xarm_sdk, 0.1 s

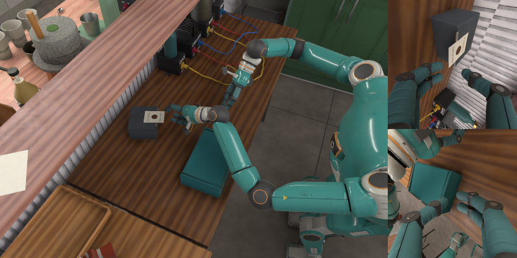R 567 -84 940, 28 61 -74, 25 -79 -55, 14, tips 0 -16 146, 12 15 146, -12 15 146. L 775 -17 906, 83 -26 -49, 54 12 84, 32, tips 0 25 145, 12 -24 147, -12 -24 147. Base. Camera 500 705 1808, 15 -59 -79, -97 -25 0
right.set_servo_cartesian([566.8, -83.7, 939.7, -143.4, -22.2, 2.0])
right.set_gripper_position(95)
right.move_thumb(0.0, -16.1, 145.7)
right.move_index(11.5, 14.8, 146.1)
right.move_middle(-11.5, 15.4, 146.2)
left.set_servo_cartesian([774.8, -16.8, 905.9, 120.6, 13.7, 80.4])
left.set_gripper_position(214)
left.move_thumb(0.0, 24.9, 145.2)
left.move_index(11.5, -23.8, 146.5)
left.move_middle(-11.5, -24.1, 146.9)
base.move(0.0, 0.0, 0.0)

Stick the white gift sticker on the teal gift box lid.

right.set_servo_cartesian([567.0, -83.5, 939.6, -143.4, -22.2, 1.9])
right.set_gripper_position(100)
right.move_thumb(0.0, -16.6, 145.0)
right.move_index(11.5, 15.2, 146.3)
right.move_middle(-11.5, 15.6, 146.1)
left.set_servo_cartesian([776.8, -15.8, 903.4, 120.4, 13.7, 80.4])
left.set_gripper_position(201)
left.move_thumb(0.0, 23.4, 145.2)
left.move_index(11.5, -21.8, 146.5)
left.move_middle(-11.5, -21.6, 146.9)
